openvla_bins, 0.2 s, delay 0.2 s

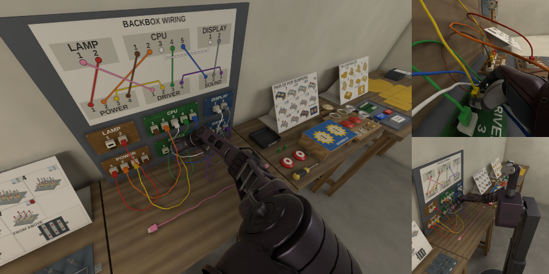R -146 62 823, -39 14 91, -83 37 -42, 11, tips 13 22 104, 13 56 105, 5 36 60, -9 34 52, -18 33 48. Base. Head -47 43. Camera 1578, 0 -73 -68

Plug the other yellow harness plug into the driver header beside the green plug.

132 124 116 128 128 128 58 128 129 128 128 128 128 128 128 129 128 128 128 128 128 128 128 128 128 128 128
